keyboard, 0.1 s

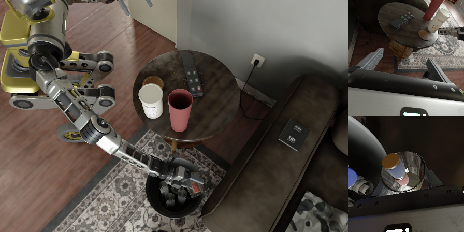R 97 1033 184, 86 45 -24, 49 -87 11, 76. L -157 685 889, 47 53 -70, -79 -11 -61, 110. Camera 1430, 0 89 45, 100 0 0

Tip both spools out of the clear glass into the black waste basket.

R> d1 k2 q1 x6
